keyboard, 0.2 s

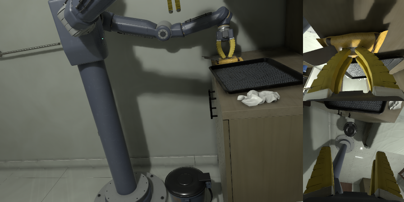R 93 24 987, 0 100 0, -9 0 -100, 110. L 374 323 1249, -6 93 -37, 98 0 -17, 10. Camera 1252, -7 37 92, 98 18 0

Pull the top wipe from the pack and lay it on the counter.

L> f1 z4
